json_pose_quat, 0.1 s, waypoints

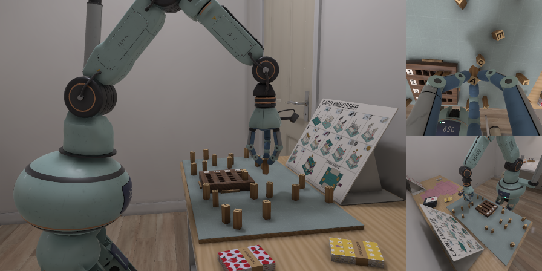R 470 -123 125, 1 0 -100, -44 -90 0, 16, tips 0 -16 146, 14 7 147, -14 8 147. Base. Camera 189 -1007 364, 11 98 -18, 99 -12 -3
{"arm": {"position": [0.470, -0.123, 0.125], "rotation": [0.001, 0.975, -0.224, 0.003], "gripper": 0.016, "thumb": [0.000, -0.016, 0.146], "index": [0.014, 0.007, 0.147], "middle": [-0.014, 0.008, 0.147]}, "base": [0.000, 0.000, 0.000]}

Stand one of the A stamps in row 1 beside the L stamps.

{"arm": {"position": [0.449, -0.066, 0.125], "rotation": [-0.002, 0.993, -0.116, -0.001], "gripper": 0.001, "thumb": [0.000, -0.012, 0.145], "index": [0.007, 0.004, 0.144], "middle": [-0.008, 0.004, 0.144]}}
